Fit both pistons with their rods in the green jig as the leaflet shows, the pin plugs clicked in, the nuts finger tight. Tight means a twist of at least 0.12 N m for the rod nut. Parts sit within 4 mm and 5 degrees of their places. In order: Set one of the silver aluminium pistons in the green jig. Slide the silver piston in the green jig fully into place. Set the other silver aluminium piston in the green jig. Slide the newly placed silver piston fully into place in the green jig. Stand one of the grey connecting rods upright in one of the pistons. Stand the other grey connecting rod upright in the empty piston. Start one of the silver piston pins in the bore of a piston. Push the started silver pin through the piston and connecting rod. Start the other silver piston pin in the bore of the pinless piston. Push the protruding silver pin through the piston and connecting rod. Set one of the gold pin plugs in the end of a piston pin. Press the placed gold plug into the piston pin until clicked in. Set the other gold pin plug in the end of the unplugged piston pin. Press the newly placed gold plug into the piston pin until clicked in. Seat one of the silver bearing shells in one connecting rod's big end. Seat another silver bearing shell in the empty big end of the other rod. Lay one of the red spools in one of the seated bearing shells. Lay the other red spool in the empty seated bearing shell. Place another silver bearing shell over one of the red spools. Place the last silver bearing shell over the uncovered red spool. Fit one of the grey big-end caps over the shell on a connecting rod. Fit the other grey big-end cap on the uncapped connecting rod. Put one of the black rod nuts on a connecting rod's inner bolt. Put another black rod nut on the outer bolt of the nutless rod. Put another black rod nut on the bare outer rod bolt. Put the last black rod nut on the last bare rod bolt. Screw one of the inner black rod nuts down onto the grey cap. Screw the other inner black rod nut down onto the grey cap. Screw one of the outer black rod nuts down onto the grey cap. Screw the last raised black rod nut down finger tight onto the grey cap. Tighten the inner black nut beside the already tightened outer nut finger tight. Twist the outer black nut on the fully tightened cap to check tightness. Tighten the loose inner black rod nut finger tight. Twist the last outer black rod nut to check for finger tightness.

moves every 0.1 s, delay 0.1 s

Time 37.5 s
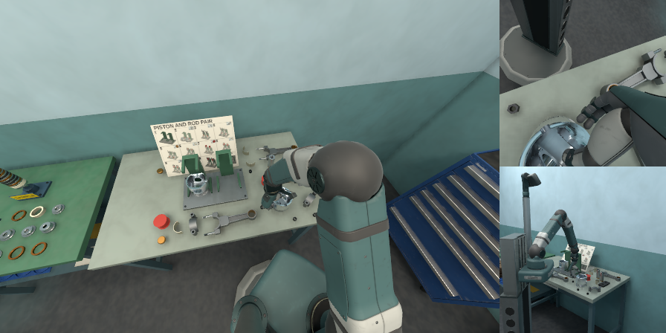C555 R532689332550580533434560455044t515517624i521576625m504576625e536555287 E540555

R507504504
R505501503500501500500
R502500501
hold
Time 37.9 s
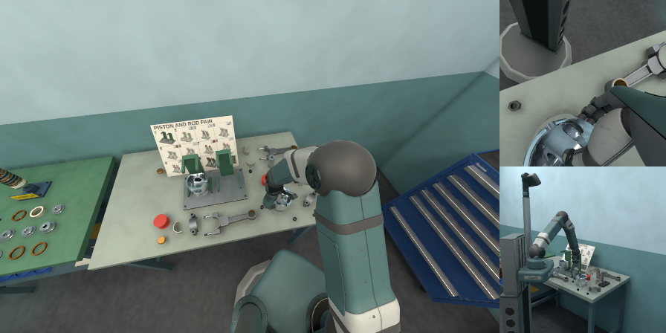C555 R534691333550580533433560456044t515517624i521576625m504576625e537556288 E540555

Rt500505500i500495500m500496500
hold
Ri500495500m500496500
Rt500504500i500495500m500496500
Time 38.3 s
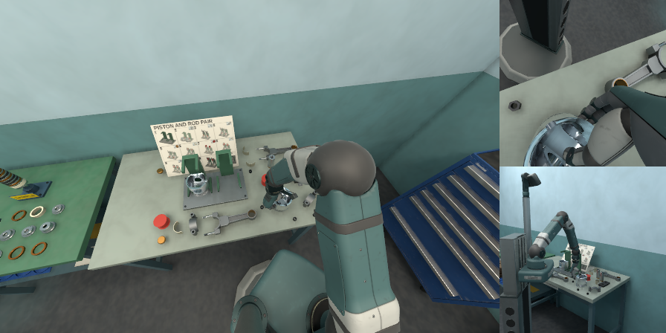C555 R534691333550580533433560456036t515521624i521572625m504573625e537556288 E540555

Ri500495500m500496500
Rt500503500i500495500m500496500
Rt500503500i500495500m500496500
Rt500503500i500495500m500496500
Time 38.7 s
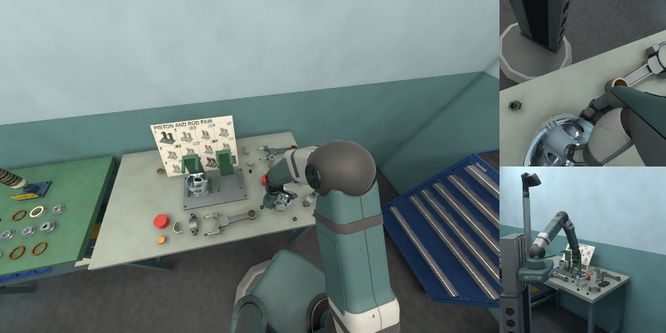C555 R534691333550580533433560456028t515524624i521566625m504568625e537556288 E540555

Rt500503500i500495500m500496500
Rt500504500i500495500m500496500
Rt500504500i500495500m500496500
Rt500504500i500495500m500496500
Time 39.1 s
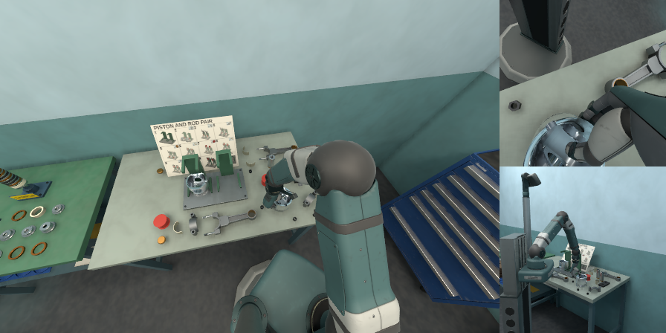C555 R534691333550580533433560456019t515528624i521560626m504563625e537556288 E540555

Rt500504500i500500499m500496500
Rt500499500i500500499m500496500
Rm500496500
Rm500495500
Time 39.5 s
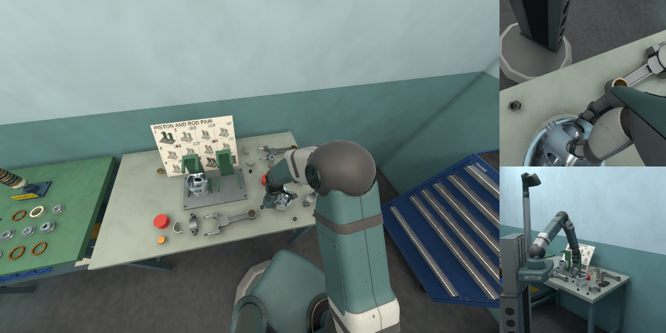C555 R534691333550580533433560456015t515530624i521560625m504558625e537556288 E540555

Rm500495500
Ri500501500m500495500
Rt500502500i499500500m500501500
Rt501514497i499492498m500498498
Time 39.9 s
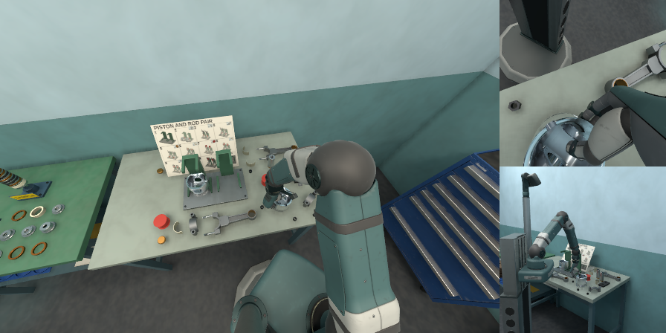C555 R534691333550580533433560456013t515529624i521561625m504553625e537556288 E540555

Rt502525491i499484494m500494496
Rt503531487i499480491m500491495
Ri499482492
Rm501493497
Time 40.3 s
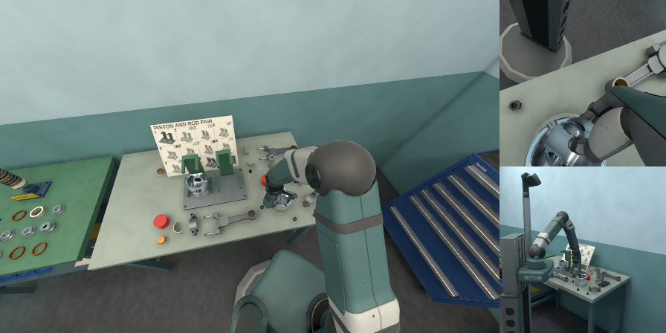C555 R534691333550580533433560456003t515535623i519556623m504550623e537556288 E540555

hold
Rm501495498
hold
hold
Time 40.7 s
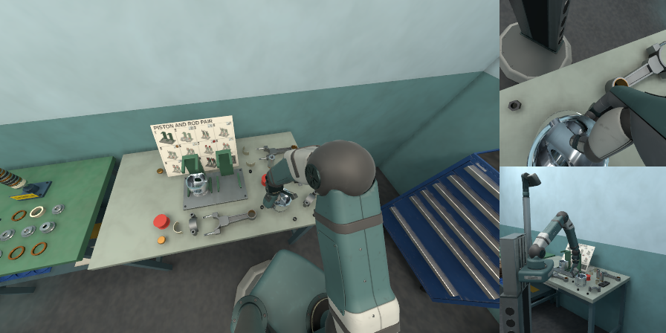C555 R534691333550580533433560456000t515538622i519555623m505548622e537556288 E540555

hold
R500498500t503522490i501484494
R499497500i501484494m500496498
hold
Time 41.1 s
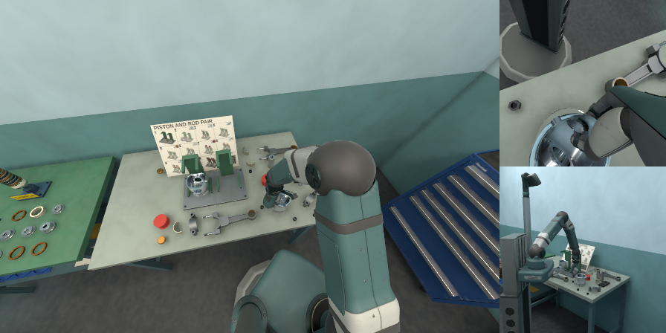C555 R534691333550580533433560456000t516541621i518553622m505546622e537556288 E540555

hold
Rt502521491i501485494m500496499
hold
R503497501500501500500
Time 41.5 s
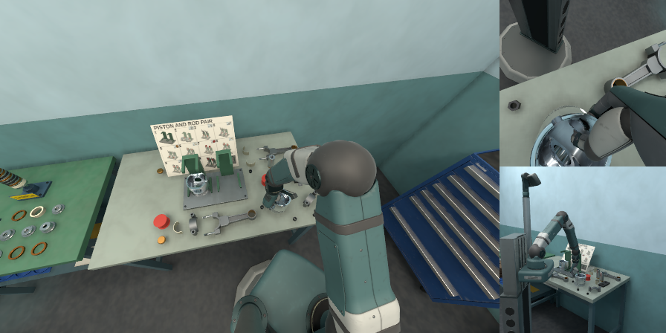C555 R534691333550580533433560456000t516542621i517552623m504545622e537555288 E540555

R506493504t501521491i503484493m501496498
R510489507500501500500i503483493
R514486510500502500500t503522489m500495497
R517485512500501500500t503523489
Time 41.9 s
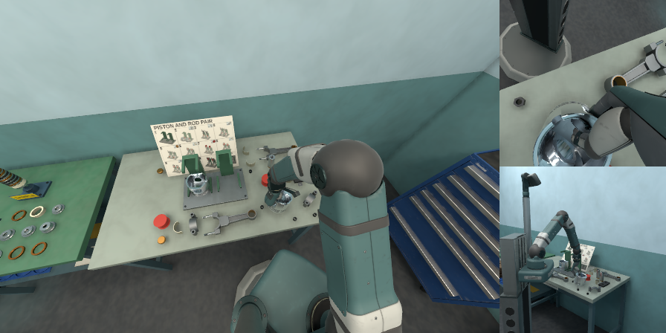C555 R538687335551580532432560458000t516543621i518552623m505545622e539554287 E540555

R519486514500499500500m500494497
R516481512500498500500i502482492m502493497
R509470507500498500500t503522489m502492496
R494465503500493500500i501480491m502491495
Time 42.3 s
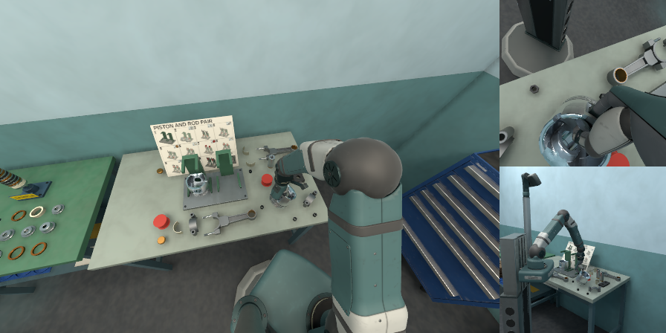C555 R544680340550580533433560456000t516545621i518553624m504547624e544551284 E540555

R474471502500485500500
R457482504500477500500t503522489i500481491m500490494
R447491506500472500500i498483492m500489494
R445497506500470500500
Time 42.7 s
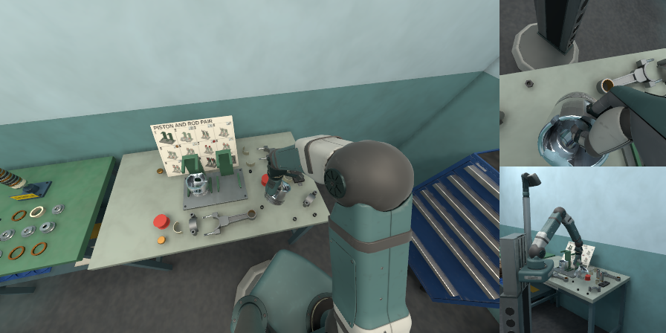C555 R529672342539580546448560439000t517545621i521552625m506547624e538548280 E540555

R444499506500469500500
R444498506500470500500i499481491
R444498506500471500500
R444498507500472500500
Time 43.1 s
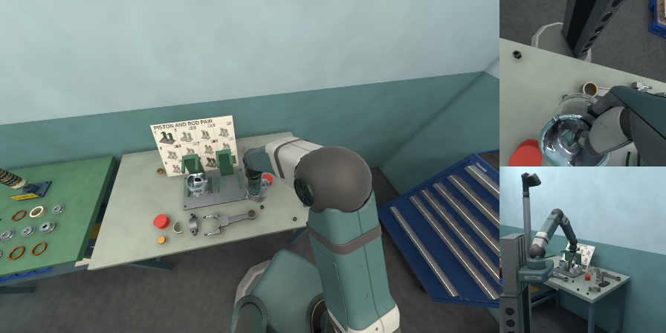C555 R505672346517580558478560423000t516545621i520553625m505546624e527552281 E540555

R445498508500472500500
R447499508500473500500
R450500508501476500500
R458501511501481501500
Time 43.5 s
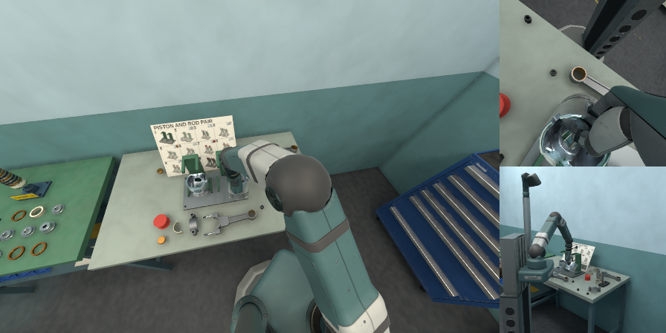C555 R482673350494580559508560420000t516545621i520553625m505546624e517559282 E540555

R470502517501487501500m501489494
R482504519
R492504517
R497501511t503523489
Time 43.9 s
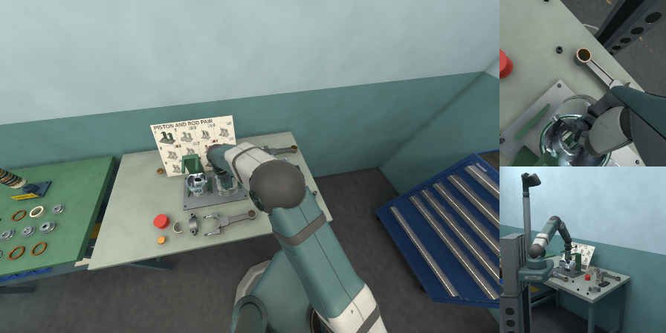C555 R472676357487580559517560422000t516545621i520553625m504545624e513567286 E540555

R500498505t503523488
Ri499480491m502490493
Rm502489493
hold
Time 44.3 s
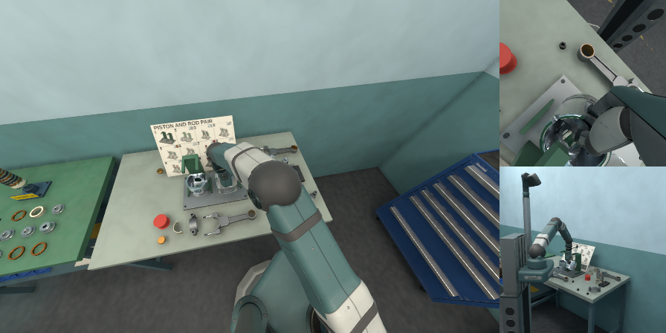C555 R472676359487580559517560422000t516545622i522552625m504545624e512569287 E540555

R501497498
R501498498t503524488i497481491
R502501499499500500500m502489493
R503505500
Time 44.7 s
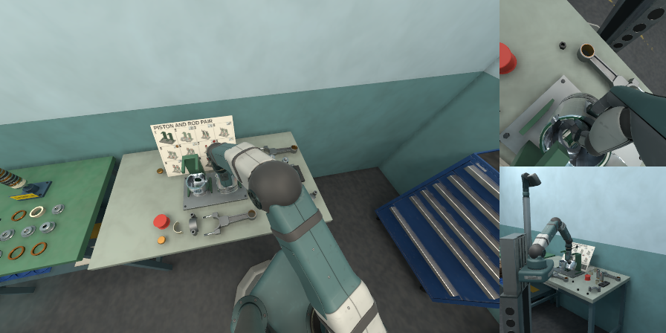C555 R472677359487580559517560422000t516546622i522553625m504545624e512569288 E540555

R504508499
R505509497501500501500
R505508491503500502500
R504506486504500503500
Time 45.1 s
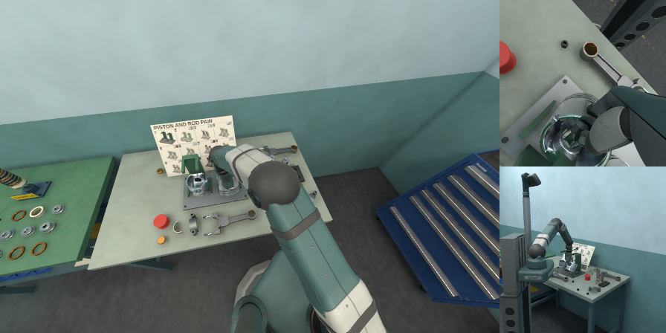C555 R474681358486578560516562423000t516546622i521553625m504545624e513569288 E540555

R503507483504500503500i498480491m502489493
R503508484505500504500
R503510485505501504500
R502511486505501504500i498479490
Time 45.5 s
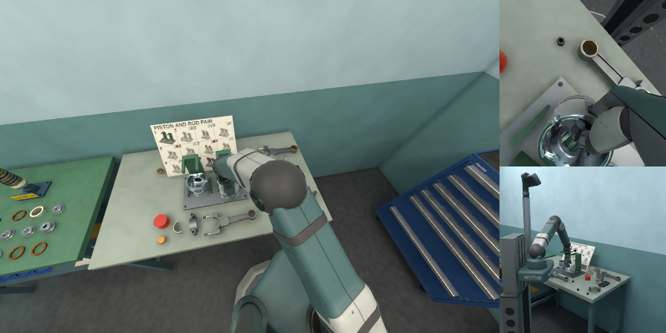C555 R475684352482573566512569428000t515545622i521552626m504542622e513564285 E540555

R501512488504500504500
R501512489504500503500m501492495
R501513491503500503500i497480490
R500511493503500503500
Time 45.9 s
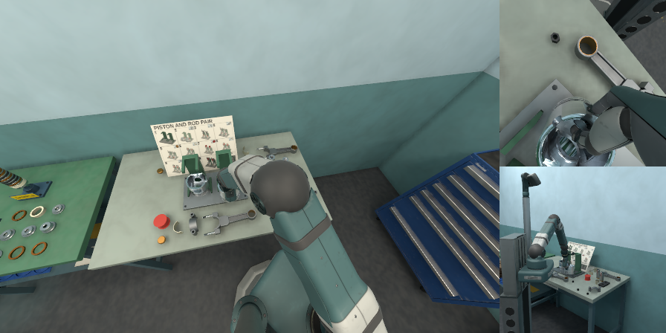C555 R476688348479567571508574433000t516545622i522551625m505541622e513563284 E540555

R499508496t503525487i497481491
R499503498
hold
hold
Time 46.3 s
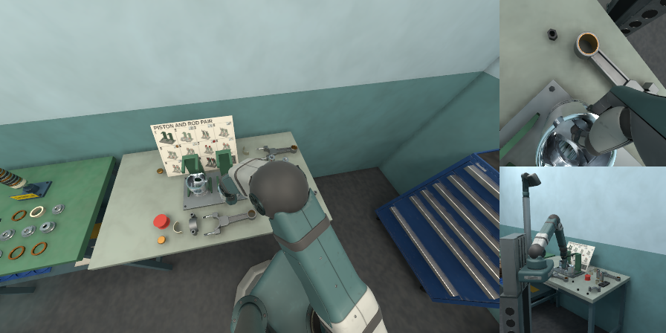C555 R476690346478565573507576435000t516545622i521552625m505541622e513563283 E540555

R499500500499503500500
R498500499499505501500
R498500499499505501500
R498501499498505501500
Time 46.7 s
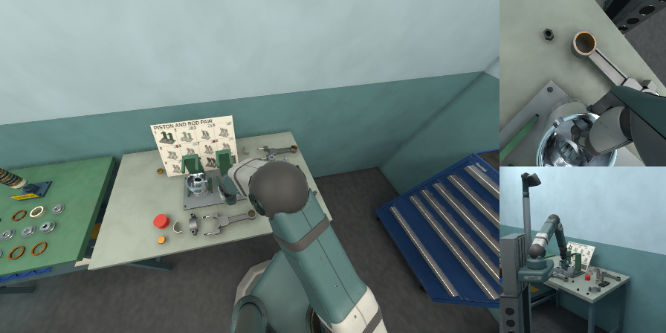C555 R476690346480564574503576435000t516545622i521552625m505541622e513563283 E540555

hold
R499500500
hold
hold
R498502500499496499500
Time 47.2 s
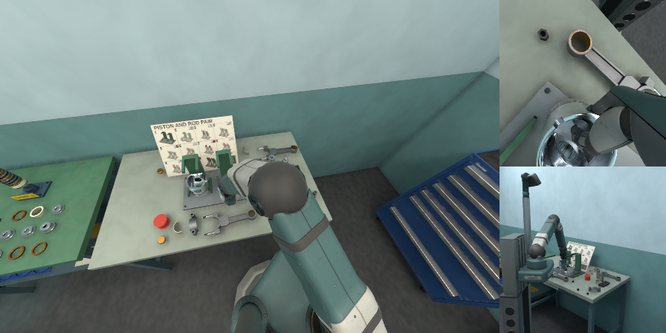C555 R475690346482565574500575434000t516545622i521552625m505541622e512563283 E540555

R498505501500492498500t503519491i498484493m500495497
R499504500500493498500t501507497i499495498m500498499
R501501497499496498500t500499500i499501500m500501500
R502498495499498499500t499497500i499504500m500503500
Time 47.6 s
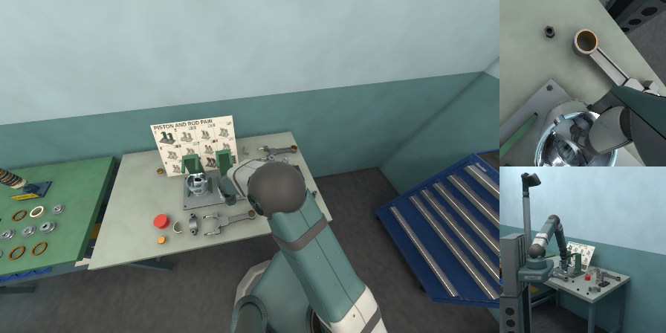C555 R475691346477565573507576435000t516544622i522552626m505541622e512564283 E540555

R502497494t499495500i500505500m500506500
R502496494t499480501i500517499m500525503
R503496494t498466502i500521500m500530505
R502496495t499472501m500522502
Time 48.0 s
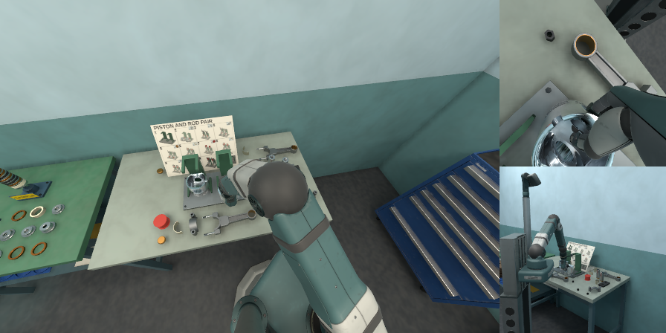C555 R476690344477566572508575434012t516533623i522563625m505555624e513562282 E540555

R502496495t499490500m500514500
R502497495t500502500i499505500m499510499
R502497495i499504500m499509500
R502497495m499503501
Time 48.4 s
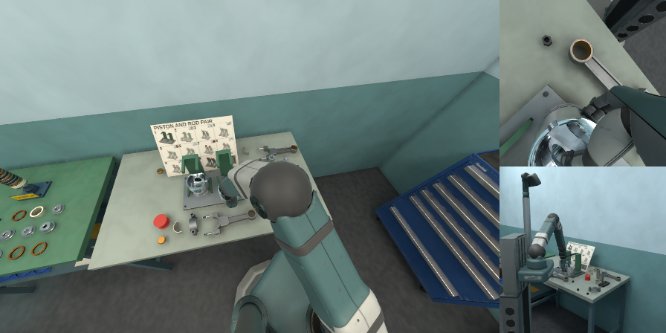C555 R476688342477565572508575434045t515516624i521576625m504576625e513560281 E540555

R502496495i500501500
R502496495i500499500m500498500
R502497495
R502498494
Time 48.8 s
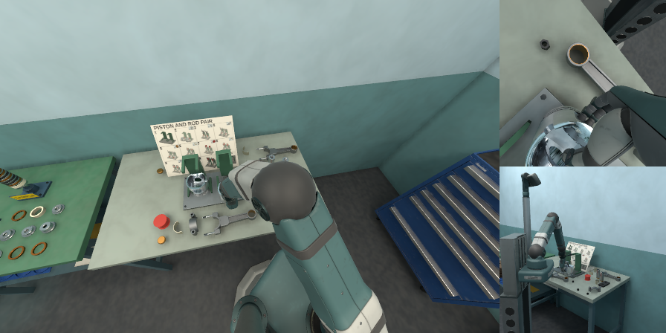C555 R477687340477565572508575434045t515517624i521577625m504577625e514558279 E540555

R502498492
R503499491
R502499491
R502500494500500500500
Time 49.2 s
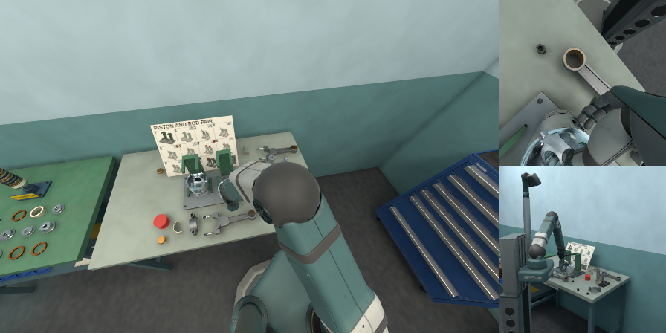C555 R478686337477565572508575434044t515517624i521577625m504576625e514556278 E540555

hold
hold
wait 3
R500501500
hold
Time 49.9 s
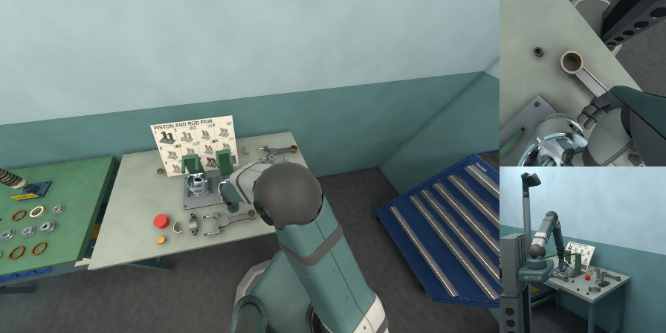C555 R478686336477565572508575434044t515517624i521577625m504576625e514556278 E540555

hold
hold
R500493500
R499486500500501501500
R498482501
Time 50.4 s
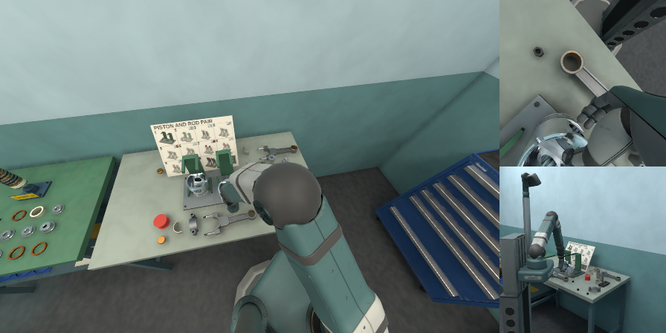C555 R478685336477565572508575434044t515517624i521577625m504576625e515555276 E540555

R498483503500501500500
R498489508500501500500
R499496513
R499500515
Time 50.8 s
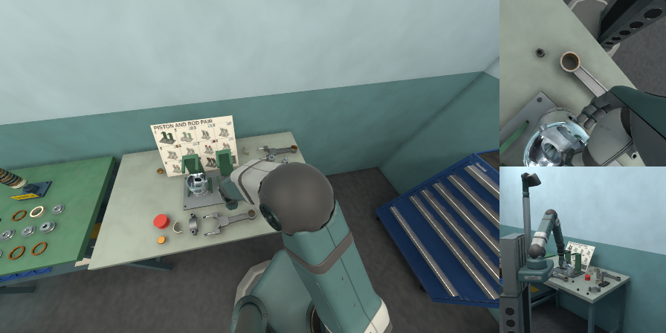C555 R477679338478565572507575434044t515517624i521577625m504577625e516553276 E540555

R498500517
R498500518
R498500519500500500500m501497500
R498500519i501499500
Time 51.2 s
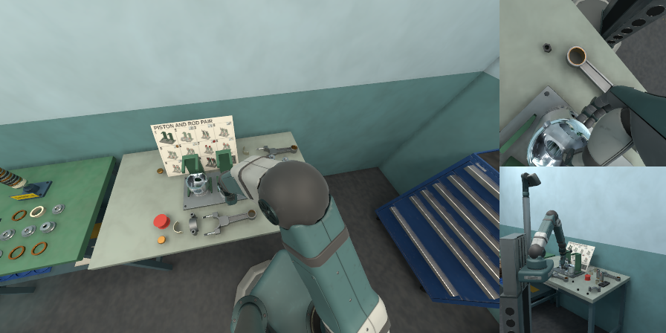C555 R477679343478566572507575434045t515517624i521577625m504579625e516556278 E540555

R497500519501500500500m501496500
R497500520
R497500519m500495500
R498500517
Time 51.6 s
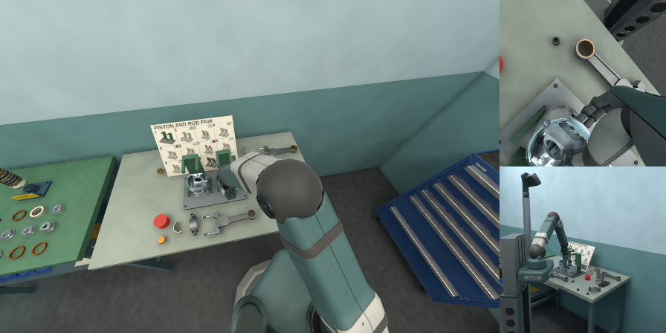C555 R476679349478566572508575434045t515517624i522577625m505578625e516558281 E540555

R498500514i500498500
R499500511m500495499
R499500510i499499500
hold
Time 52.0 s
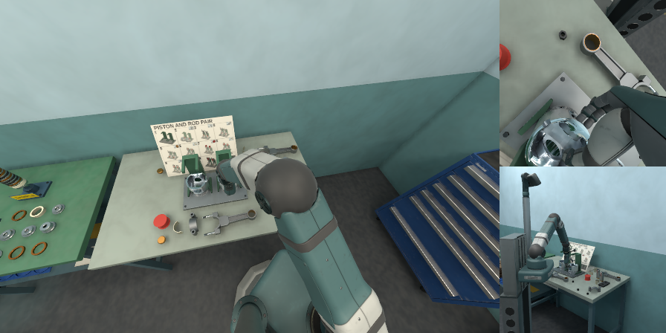C555 R475679355479566572508575434044t515517624i522576625m504577626e515561283 E540555

hold
R501498498m500496499
R502496494500500500500
R502497494m500499500
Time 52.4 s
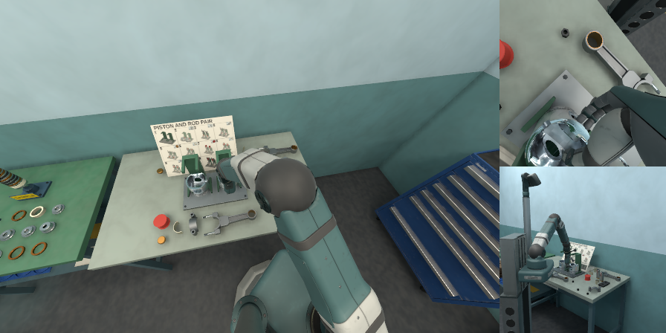C555 R475679355478565573508575435042t515517624i521576625m504573625e516560282 E540555

Ri500501500m500503500
hold
R500500500m500503500
R501499499
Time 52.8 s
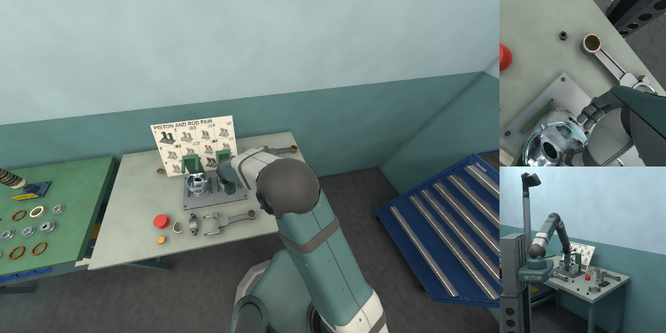C555 R475678354478565572508575434044t515517624i521576625m504576625e516560282 E540555

R505496495500503501500
R511493491500507502500
R523492490500516504500
R534491495501526507500
